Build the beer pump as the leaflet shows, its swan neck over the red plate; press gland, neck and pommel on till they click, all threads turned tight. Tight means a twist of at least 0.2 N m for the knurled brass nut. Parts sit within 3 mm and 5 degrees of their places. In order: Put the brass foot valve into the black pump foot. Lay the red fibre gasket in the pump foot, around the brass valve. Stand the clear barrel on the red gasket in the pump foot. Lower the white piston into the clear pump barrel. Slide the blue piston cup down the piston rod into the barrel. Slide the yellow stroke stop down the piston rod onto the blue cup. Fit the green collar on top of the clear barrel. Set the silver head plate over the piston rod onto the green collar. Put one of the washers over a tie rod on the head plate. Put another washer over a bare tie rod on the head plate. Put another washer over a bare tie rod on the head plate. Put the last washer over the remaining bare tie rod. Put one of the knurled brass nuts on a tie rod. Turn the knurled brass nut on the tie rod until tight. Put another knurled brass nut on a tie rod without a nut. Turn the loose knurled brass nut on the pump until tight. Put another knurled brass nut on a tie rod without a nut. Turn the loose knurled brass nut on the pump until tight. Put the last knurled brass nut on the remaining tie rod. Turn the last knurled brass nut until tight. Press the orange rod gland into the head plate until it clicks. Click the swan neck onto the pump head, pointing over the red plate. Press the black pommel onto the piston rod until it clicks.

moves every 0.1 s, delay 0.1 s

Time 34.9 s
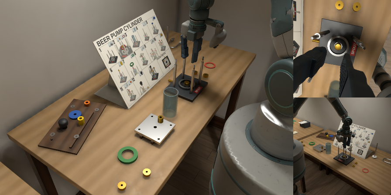C539 R550633485500600500573500431030e570500422

R514485519500535500494
R516495521500540500500
R516502522500542500489
R516509522500543500500
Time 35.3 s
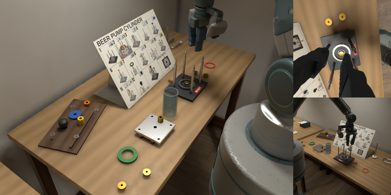C539 R556629494500600500529500404020e573502425

R517516522500543500495
R517520522500543499500
R517521523500543499495
R516521522501542500500
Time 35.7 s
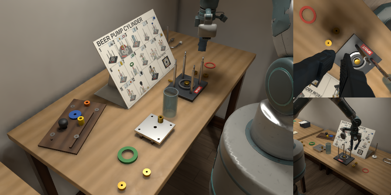C539 R563636504500600499468499405010e575510435

R517520522501542500500
R517520522501543500500
R517521523501543500491
R517521523501543499500
